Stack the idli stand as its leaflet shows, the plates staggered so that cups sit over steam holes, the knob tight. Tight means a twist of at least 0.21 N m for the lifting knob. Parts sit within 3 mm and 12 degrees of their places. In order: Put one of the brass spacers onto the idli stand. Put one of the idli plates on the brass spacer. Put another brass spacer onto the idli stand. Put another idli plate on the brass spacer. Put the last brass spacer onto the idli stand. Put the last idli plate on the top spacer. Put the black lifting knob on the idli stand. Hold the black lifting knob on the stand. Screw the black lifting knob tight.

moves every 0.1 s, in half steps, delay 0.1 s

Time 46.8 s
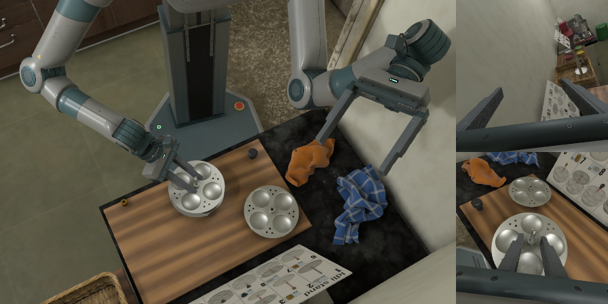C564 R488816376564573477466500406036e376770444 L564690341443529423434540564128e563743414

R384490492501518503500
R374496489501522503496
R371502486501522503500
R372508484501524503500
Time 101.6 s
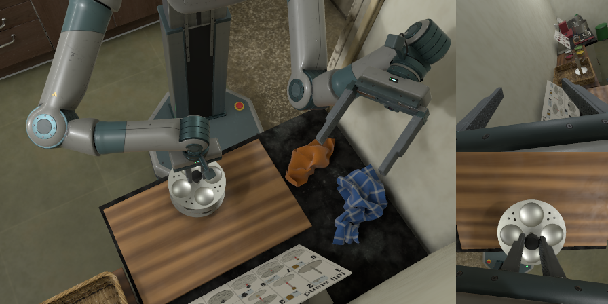C564 R490802376500600500402500480030e406742384 L564690341444529423434540564128e563743414

hold
hold
hold
hold
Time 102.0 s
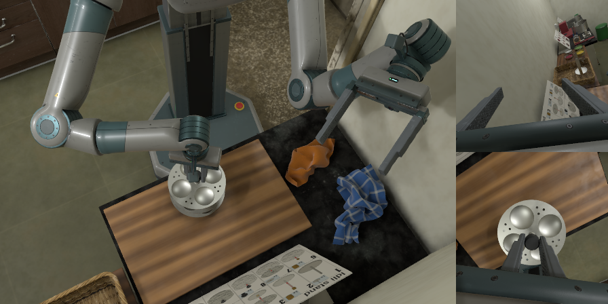C564 R490802376500600500402500517030e406746386 L564690342444529423434540564128e563743414

hold
R501508503500506500500
R501510503500512500500
R501514503500520500500
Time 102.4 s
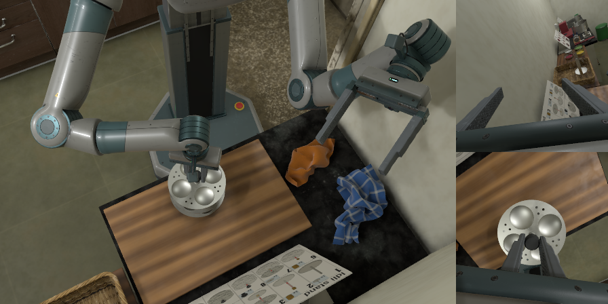C564 R490802376500600500402500519030e406746386 L564690342444529423434540564128e563743414

R501514503500526500500
R501514503500530500500
R501516503500532500500
R501516503500532500500
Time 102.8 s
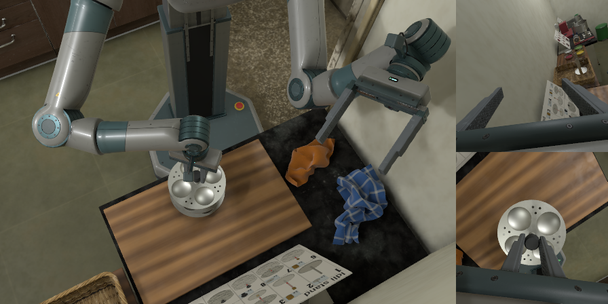C564 R490802376500600500406500534030e407748387 L564690342443529423434540564128e563743414

R501514503500532500500
R501514503500534500500
R501514503500534500500
R501516503500534500500
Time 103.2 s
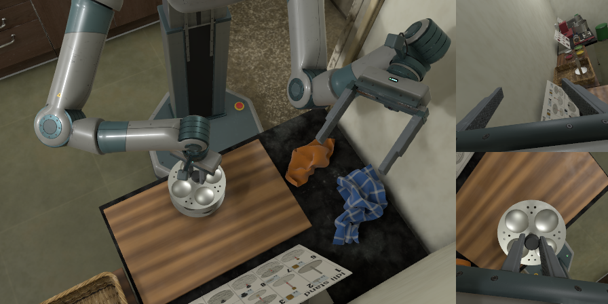C564 R490802376500600500413500550030e407750388 L564690342444529423434540564128e563743414

R501516503500532500500
R501514503500532500500
R501514503500532500500
R501512503500530500500
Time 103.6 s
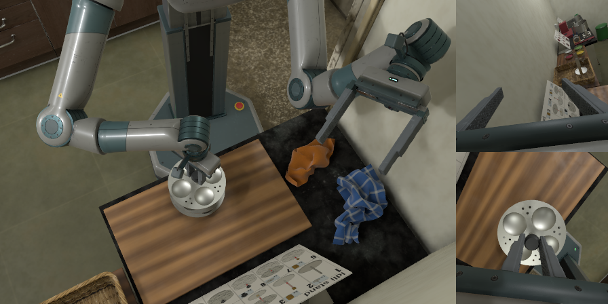C564 R490803376500600500423500564030e408751389 L564690342444529423434540564128e563743414

R501514503500524500500
R501514503500518500500
R501514503500514500500
R501514503500514500500
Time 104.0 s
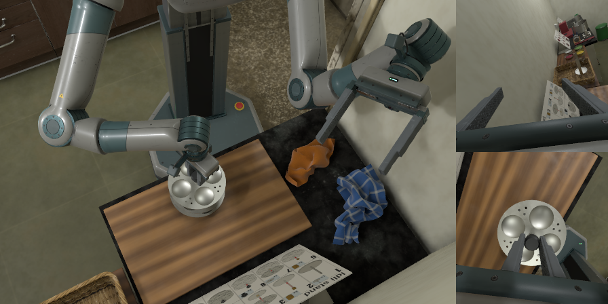C564 R490803376500600500430500572030e408753390 L564690342444529423434540564128e563743414

R501514503500514500500
R501514503500512500500
R501516503500512500500
R501516503500512500500
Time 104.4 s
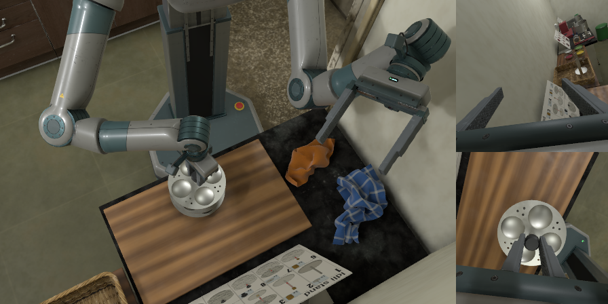C564 R490803376500600500435500576030e408753391 L564690342444529423434540564128e563743414

R501514503500514500500
R501514503500514500500
R501516503500514500500
R501516503500512500500
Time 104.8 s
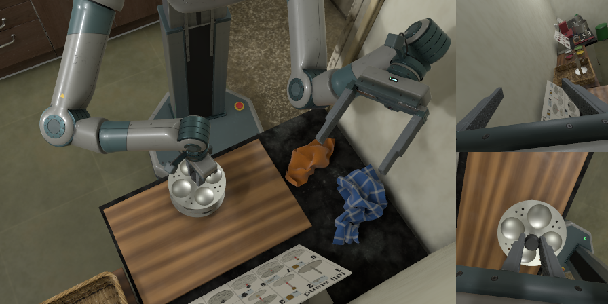C564 R490803376500600500439500579030e409754391 L564690342444529423434540564128e563743414

R501514503500512500500
R502498501500500500500
hold
hold
